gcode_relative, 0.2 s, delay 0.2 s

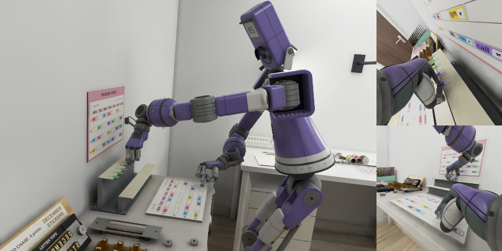R 327 176 38, 21 66 -72, 83 27 49, 0, tips 21 44 80, 18 48 125, 6 43 74, -10 40 66. L 612 273 119, 0 5 -100, 2 -100 -5, 2, tips 18 -33 106, 19 -56 107, 7 -44 72, -10 -40 63. Base. Camera 246 1287 519, 14 -97 -21, -98 -16 8

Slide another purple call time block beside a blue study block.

T1 G91 G1 X0.0 Y-0.2 Z1.1
T2 G91 G1 X-27.3 Y-2.2 Z4.8 A0.4 B0.3 C-6.8 S0.0
T2 M100 (thumb) 0.1 -1.2 -0.6
T2 M100 (middle) 0.0 0.0 -1.0
